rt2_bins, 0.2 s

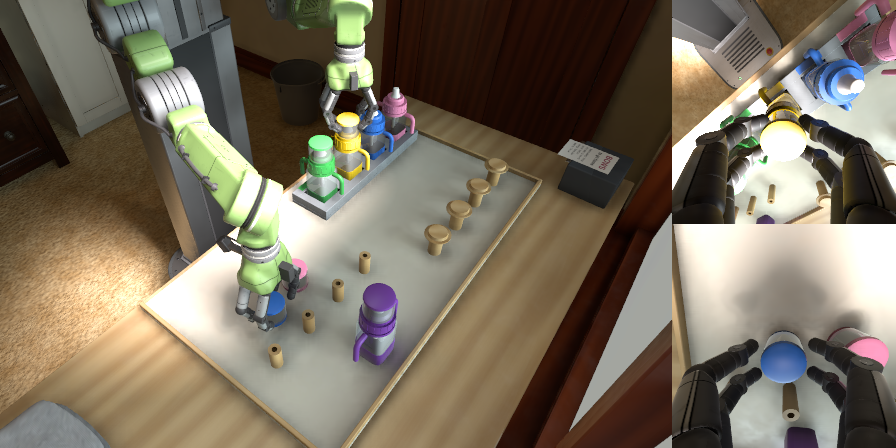R 486 -318 45, 0 0 -100, -19 98 0, 55, tips 19 -36 147, 18 35 147, -18 35 146, -18 -35 146. L 355 74 168, 0 0 -100, 63 77 0, 31, tips 20 23 146, 18 -24 146, -18 -25 146, -18 23 146. Base. Camera 883 -626 760, -43 54 -72, 78 62 0

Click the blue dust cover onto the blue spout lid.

0 128 128 128 128 128 128 144 128 128 128 128 128 128 128 128 128 128 128 128 128 128 126 128 128 128 222 128 128 128 128 128 128 128 128 128 128 128 128 128 128 128
